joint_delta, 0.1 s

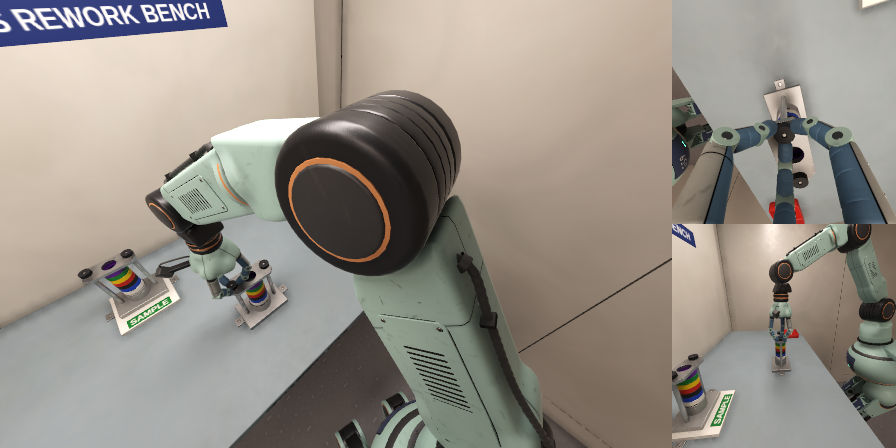R joints -32 21 94 -6 57 62, 426 267 1016, 1 0 -100, 89 -45 1, 19, tips 0 -17 146, 16 7 147, -14 10 146. Torso joints 263. Base. Camera 47 175 1515, 64 -31 -70, -43 -90 0

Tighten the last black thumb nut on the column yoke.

R499500499498503662485t500512495i482495492m511489492 B500500500
